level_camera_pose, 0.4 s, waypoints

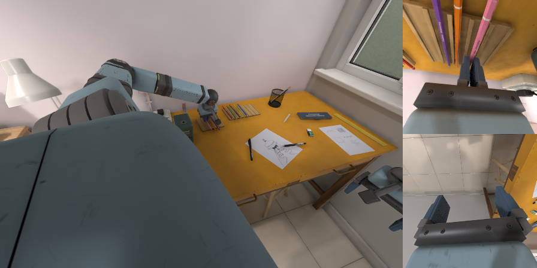R 446 420 189, 0 100 0, -43 0 90, 94. L 24 560 755, -11 94 31, -94 0 -35, 6. Camera 602, 0 67 74, 100 0 0
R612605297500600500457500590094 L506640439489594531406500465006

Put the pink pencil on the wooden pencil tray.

R611605297 L506641439489595531406500466000
